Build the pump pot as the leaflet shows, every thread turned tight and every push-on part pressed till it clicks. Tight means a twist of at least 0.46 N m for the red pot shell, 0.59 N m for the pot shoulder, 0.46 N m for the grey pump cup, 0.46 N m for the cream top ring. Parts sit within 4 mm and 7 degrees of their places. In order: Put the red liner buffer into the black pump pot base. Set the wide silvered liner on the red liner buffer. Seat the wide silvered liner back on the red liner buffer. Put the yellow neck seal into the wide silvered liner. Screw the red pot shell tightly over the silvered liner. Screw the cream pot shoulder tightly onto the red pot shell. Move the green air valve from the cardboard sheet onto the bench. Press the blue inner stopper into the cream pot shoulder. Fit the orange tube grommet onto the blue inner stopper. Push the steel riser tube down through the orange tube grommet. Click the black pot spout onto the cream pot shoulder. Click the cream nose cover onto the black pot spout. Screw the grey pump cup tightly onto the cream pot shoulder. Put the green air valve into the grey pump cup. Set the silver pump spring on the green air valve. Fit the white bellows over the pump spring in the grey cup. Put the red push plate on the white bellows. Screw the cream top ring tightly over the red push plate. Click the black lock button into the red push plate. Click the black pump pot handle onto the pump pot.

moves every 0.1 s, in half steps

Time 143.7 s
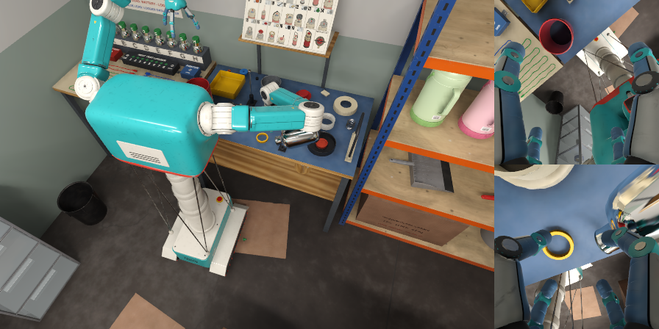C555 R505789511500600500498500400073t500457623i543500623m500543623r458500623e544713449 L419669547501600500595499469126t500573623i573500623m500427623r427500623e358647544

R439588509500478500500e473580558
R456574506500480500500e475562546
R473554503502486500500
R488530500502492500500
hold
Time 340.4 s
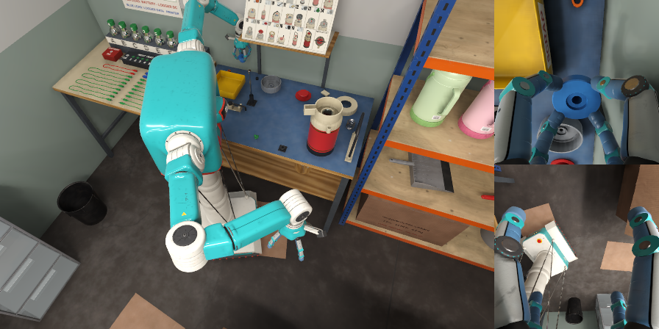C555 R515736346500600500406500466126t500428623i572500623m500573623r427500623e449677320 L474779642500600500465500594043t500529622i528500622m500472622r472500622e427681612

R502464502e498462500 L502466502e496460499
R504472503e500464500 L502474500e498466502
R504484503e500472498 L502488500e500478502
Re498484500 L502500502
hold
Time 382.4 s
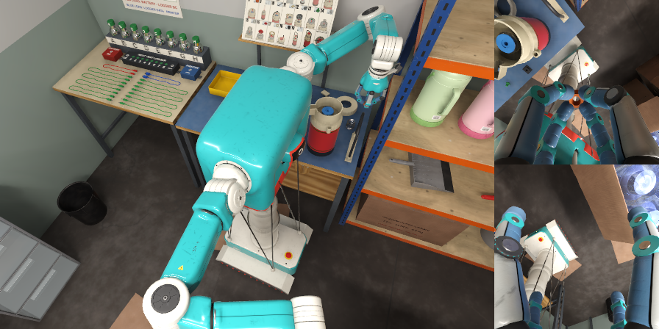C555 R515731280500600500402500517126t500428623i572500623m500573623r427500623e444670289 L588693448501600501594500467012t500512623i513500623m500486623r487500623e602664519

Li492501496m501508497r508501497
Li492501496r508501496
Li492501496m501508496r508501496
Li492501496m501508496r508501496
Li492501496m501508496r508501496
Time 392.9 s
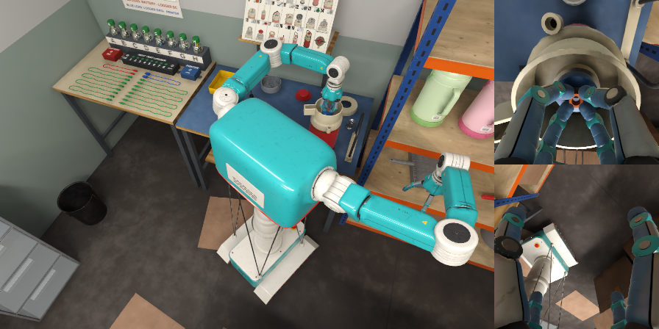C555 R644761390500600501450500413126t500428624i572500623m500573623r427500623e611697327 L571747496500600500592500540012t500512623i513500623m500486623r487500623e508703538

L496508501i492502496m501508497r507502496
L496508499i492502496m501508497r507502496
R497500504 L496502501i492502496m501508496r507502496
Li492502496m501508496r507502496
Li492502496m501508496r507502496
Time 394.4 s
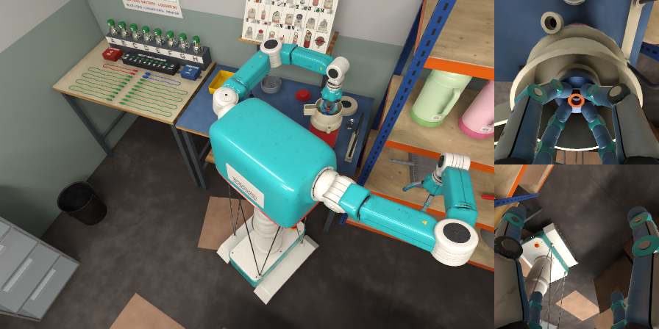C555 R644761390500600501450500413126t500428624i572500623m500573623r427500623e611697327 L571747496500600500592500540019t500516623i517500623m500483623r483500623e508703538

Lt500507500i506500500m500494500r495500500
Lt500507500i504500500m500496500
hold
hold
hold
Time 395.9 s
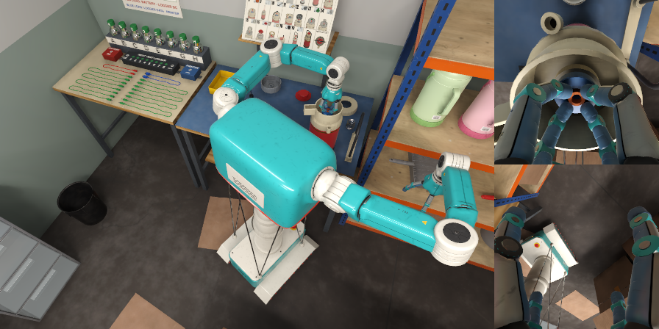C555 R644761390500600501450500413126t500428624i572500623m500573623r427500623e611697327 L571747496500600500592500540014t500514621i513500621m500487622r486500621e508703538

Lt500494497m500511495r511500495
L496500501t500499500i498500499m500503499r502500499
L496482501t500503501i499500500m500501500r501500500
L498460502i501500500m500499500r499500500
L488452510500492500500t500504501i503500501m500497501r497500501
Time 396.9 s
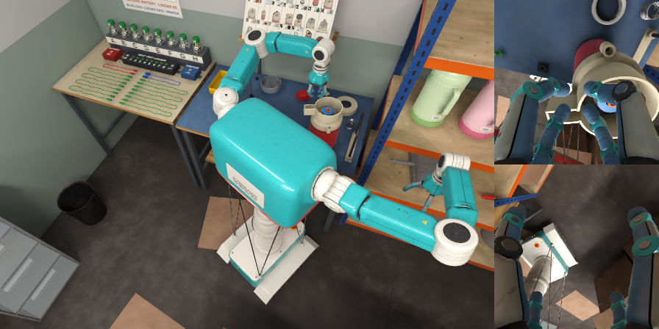C555 R644761390500600501450500413126t500428624i572500623m500573623r427500623e611697327 L556735511500600500579500561026t500520623i519500622m500480623r480500623e492697547

L412496584500468500500i503500501
L412498584500466502500
L412498584500462502500m500499500
L414498584500454500500
L414504580500438500500
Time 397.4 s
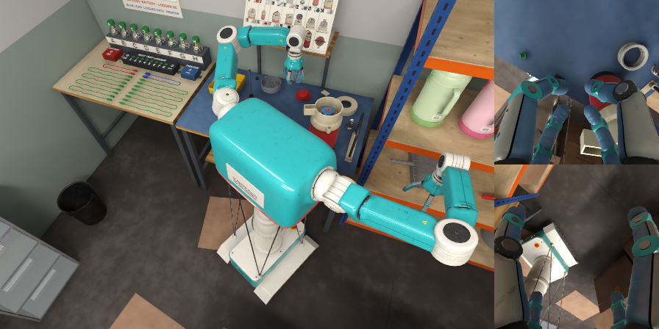C555 R644761390500600501450500413126t500428624i572500623m500573623r427500623e611697327 L532734534501600500550500587029t500521623i521500623m500479623r479500623e463697555

L413510578500426502500
L413516578500430502500
L413520578500444500500
L412522580500456500500
L414522582500462500500
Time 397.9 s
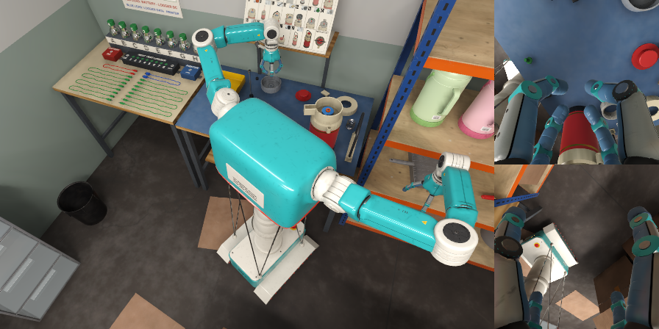C555 R644761390500600501450500413126t500428624i572500623m500573623r427500623e611697327 L509739556500600500496500600029t500521623i522500623m500479623r479500623e436696551

L414524582500464500500
L416526580500466500500
L419528575502468502500
L426530570502470502500
L441532554500472500500
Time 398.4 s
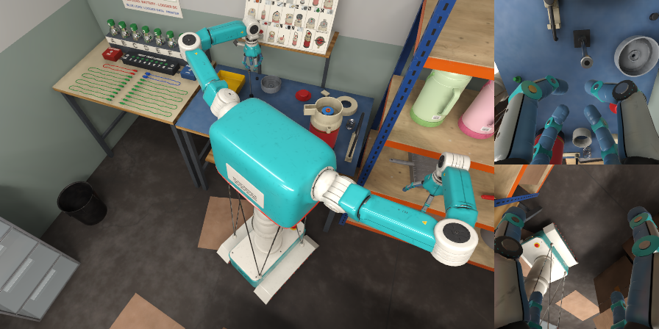C555 R644761390500600501450501413126t500428624i572500623m500573623r427500623e611697327 L488746576500600500466500594029t500521623i522500623m500479623r479500623e421696545

L461532536500476500500
L480520519500486500500
L493510507
hold
hold
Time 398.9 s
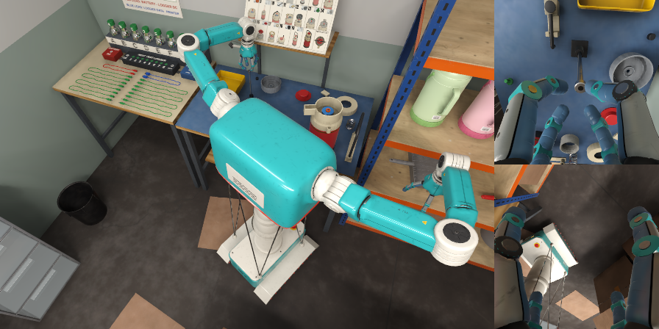C555 R644761390500600501450500413126t500428624i572500623m500573623r427500623e611697327 L484749579500600500458500591029t500521623i522500623m500479623r479500623e419696544

hold
hold
hold
L500502502
hold
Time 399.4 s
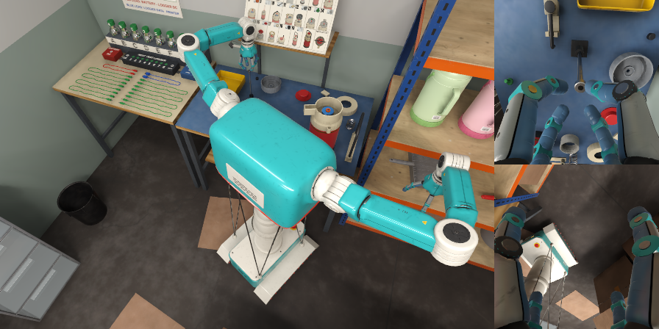C555 R644761390500600501450500413126t500428624i572500623m500573623r427500623e611697327 L484749579500600500458500591029t500521623i522500623m500479623r479500623e419696544

hold
L499518504500506500500
L501534508500514500500t500497500i497500500m500503500r503500501
L501538506500512500500t500495498i494500498m500506498r505500498
L499534504t500498500i498500500m500502500r502500500
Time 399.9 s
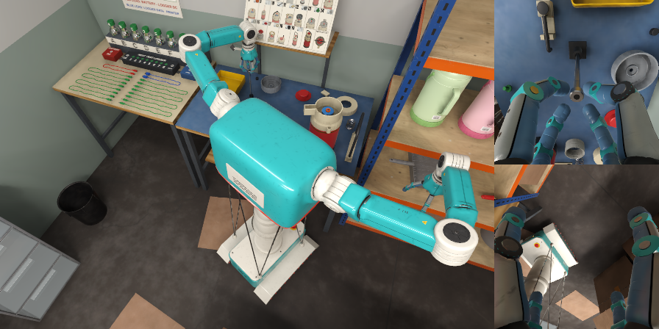C555 R644761390500600501450500413126t500428624i572500623m500573623r427500623e611697327 L485755580499600500464500593023t500518623i518500622m500482623r482500622e420698545

L498520502
Li501500501
hold
Lt500496500i496500500m500504500r503500500
Lt500494500i495500500m500505500r504500500
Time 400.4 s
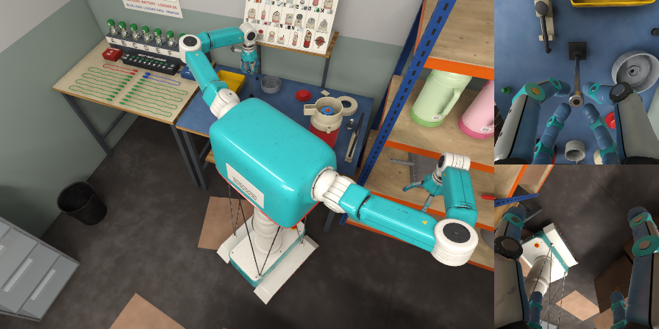C555 R644761390500600501450500413126t500428624i572500623m500573623r427500623e611697327 L485756580500600500464500593021t500517623i517500623m500483623r482500623e420698545

Li495500500m500505500r504500500
Lt500494500i495500500m500505500r504500500
Lt500495500i495500500m500505500r505500500
Lt500499500i497500500m500501500
Li500500499r505500500
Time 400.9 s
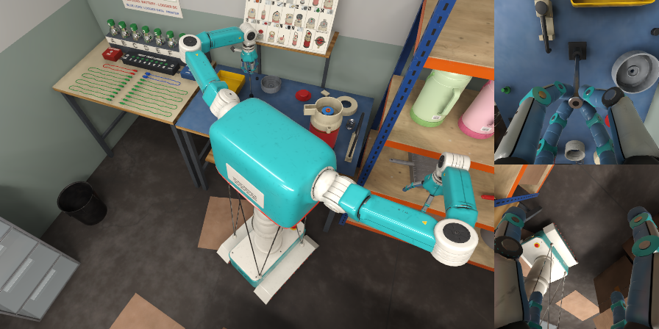C555 R644761390500600501450501413126t500428624i572500623m500573623r427500623e611697327 L485756580500600500464500593013t500513624i514500624m500486624r487500624e420698545

Lt500492496i490500495m500511495r508500496
Lt500485492i481500489m500520489r516500490
Lt500485492i480500489m500520489r516500490
hold
Li482500490
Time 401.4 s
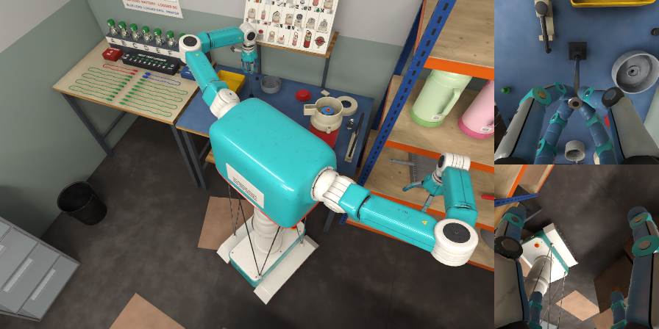C555 R644761390500600501450500413126t500428624i572500623m500573623r427500623e611697327 L485756580500600500464500593010t500511624i512500623m500487624r488500623e420698545

hold
hold
L498476502
L498450502
L498434502
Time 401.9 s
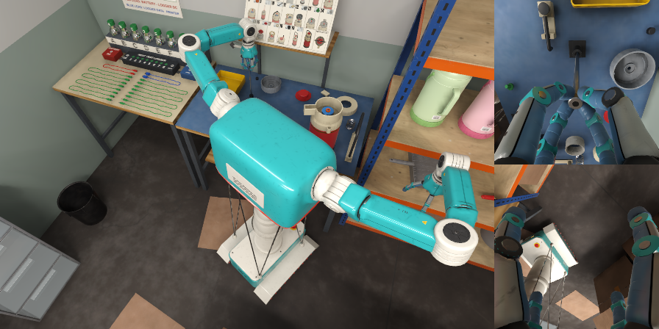C555 R644761390500600501450500413126t500428624i572500623m500573623r427500623e611697327 L485749580500600500464500593010t500511624i512500623m500487624r488500623e420697545

L500432500500502500500
L508438491500508500500e514480503
L520446477498514500500
L539442454498518500500
L555438435500520500500
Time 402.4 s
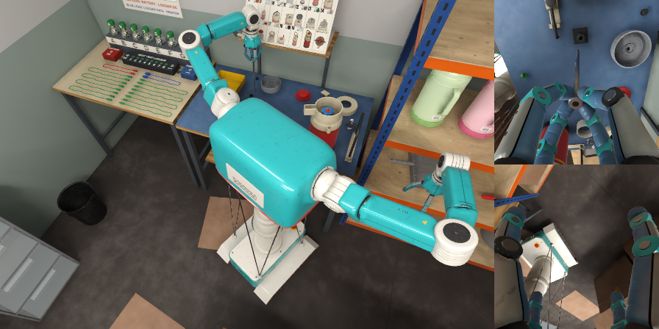C555 R644761390500600501450500413126t500428624i572500623m500573623r427500623e611697327 L492731572500600500475500597010t500511624i512500623m500487624r488500623e423693545

L564436426500520500500
L567436423498520500500
L569436421498520500500
L571438421500518500500e592464517
L573438424500518500500e597444505
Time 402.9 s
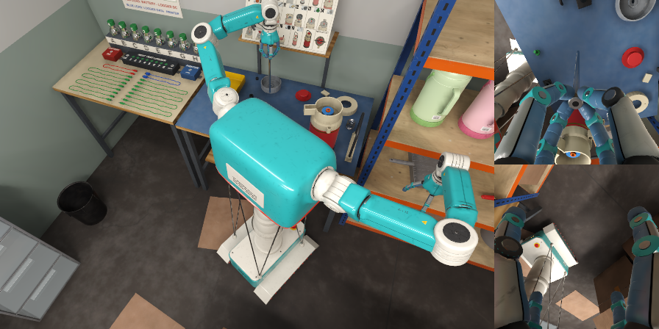C555 R644761390500600501450500413126t500428624i572500623m500573623r427500623e611697327 L511713551500600501493499600010t500511624i512500623m500487624r488500623e438689550

L573436424498518500500e601432494
L574436426498518500500e603426484
L576438428498518498500e607424473
L578438429500518498500e607424461
L580438429500520500500e609422447
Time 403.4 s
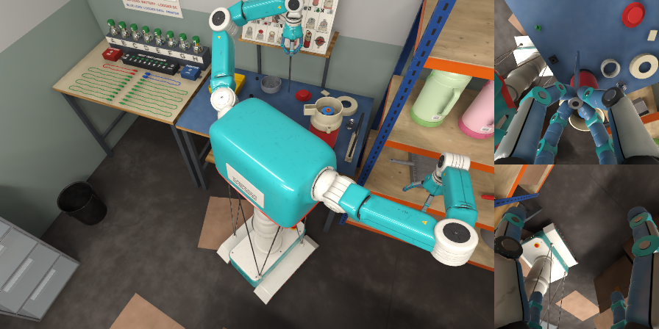C555 R644761390500600501450500413126t500428624i572500623m500573623r427500623e611697327 L533696530499600500511500599010t500511623i512500623m500487624r488500623e460671545

L582440430498522500500t500487493m501519489e613432437
L584444430498522498500m501519489e613438427
L586452430500526498500m501519489e616450420
L589458427500530498500m501519489e616456407
L587474422500534498500t500486492i481500489m501520488r517500490e617472403
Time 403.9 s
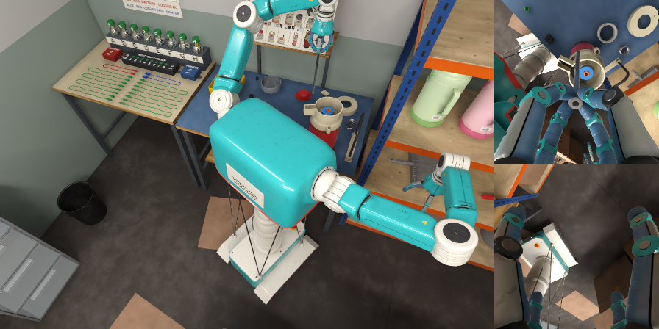C555 R644761390500600501450501413126t500428624i572500623m500573623r427500623e611697327 L557682509499600500535500594010t500511624i512500623m500487624r488500623e485657528

L583488422500538498500t500487493i482500490m501519489r516500491e615492407
L567512435500538498500t500485491i480500488m501521487r518500488e597508424
L547530454500534498500t500487493i482500490m502519489r516500491
L521542475498522498500m502519489
L503546492m502519489r515500491
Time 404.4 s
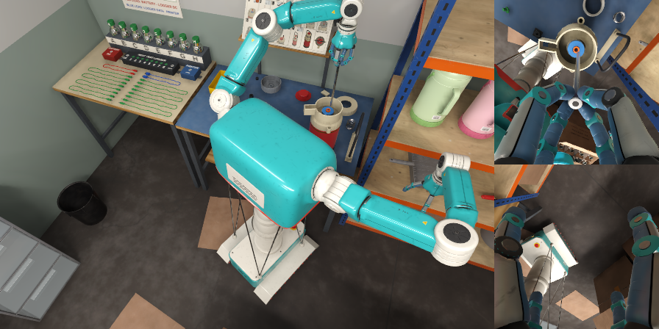C555 R644761390500600501450500413126t500428624i572500623m500573623r427500623e611697327 L571687496500600500560500580010t500511624i512500623m500487623r488500623e501658517

L494530501m502519489
L493512503500500500500m502519489
Lm502519489
Lm502519489
Lm502519489
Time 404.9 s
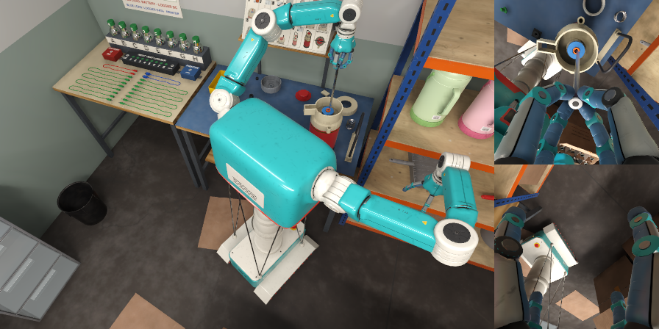C555 R644761390500600501450500413126t500428624i572500623m500573623r427500623e611697327 L571690496500600500560500580010t500511624i512500623m500487623r488500623e501659519

Lm502519489
Lm502519489
L494500501m502519489
Lt501487493m502519489
L494502501t501487493m502519489
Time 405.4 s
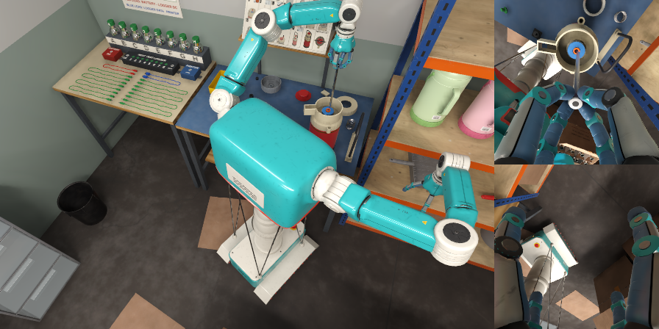C555 R644761390500600501450500413126t500428624i572500623m500573623r427500623e611697327 L571690496500600500560500580010t500511624i512500623m500487623r488500623e501659519

Lt501487493m502519489
Lt501487493m502519489
L494504499t501487493m502519489
L495508495t501487493m502519489
L495510495t501487493m502519489
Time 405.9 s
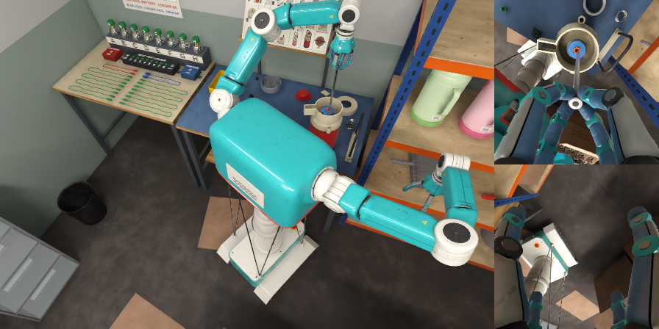C555 R644761390500600501450500413126t500428624i572500623m500573623r427500623e611697327 L571691495500600500560500580010t500511624i512500623m500487623r488500623e501659519

Lt501487493m503519489
Lt501487493m503519489
Lt501487493m503519489
Lt501487493m503519489
L496502499t501487493m503519489
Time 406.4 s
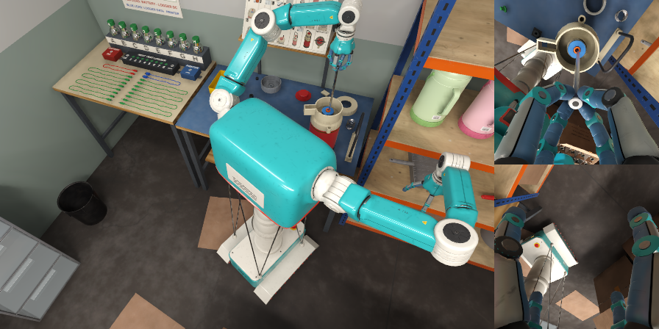C555 R644761390500600501450500413126t500428624i572500623m500573623r427500623e611697327 L571691495500600500560500580010t500511624i512500623m500487623r488500623e501659519

L496502497t501487493m503519489
L494504497t501487493m503519489
L494508497t501487493m503519489
L496510501t501487493m503519489
L496508501t501487493m503519489
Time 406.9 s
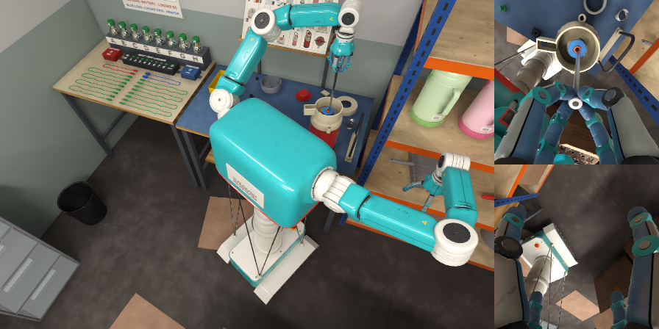C555 R644761390500600501450500413126t500428624i572500623m500573623r427500623e611697327 L571692495500600500560500580010t500511624i512500623m500487623r488500623e501659519

L496508501t501487493m503519489
L496508501t501487493m503519489
L496510501t501487493m503519489
L496512501t501487493m503519489
R499500504 L496502501t501485491i479500488m503522487r518500489
